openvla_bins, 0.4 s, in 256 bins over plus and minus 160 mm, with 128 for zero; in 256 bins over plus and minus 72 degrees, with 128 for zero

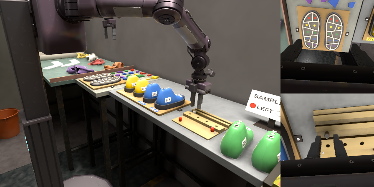R 267 56 912, 0 94 35, 59 28 -76, 27. L -219 -405 1372, 0 94 35, 59 28 -76, 110. Base. Camera 430, 0 -94 -35

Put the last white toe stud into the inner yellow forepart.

128 141 134 128 128 128 62 128 128 128 128 128 128 255 128 128 128
